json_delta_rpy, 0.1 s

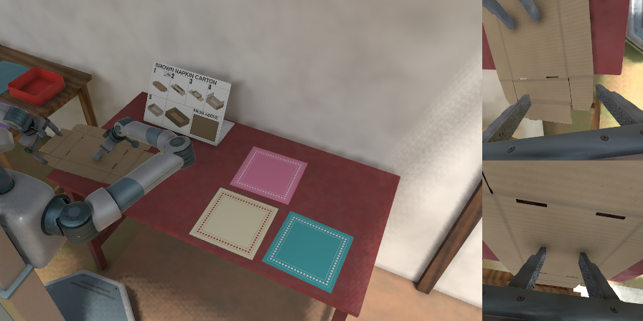R 578 75 820, -1 64 -77, -100 -1 0, 64. L 475 245 877, 37 0 -93, -93 -1 -37, 128. Base. Camera -519 -985 2158, 67 23 -70, 34 -94 2

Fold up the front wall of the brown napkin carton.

{"right": {"position": {"x": 0.9, "y": 1.8, "z": 0.0}}}
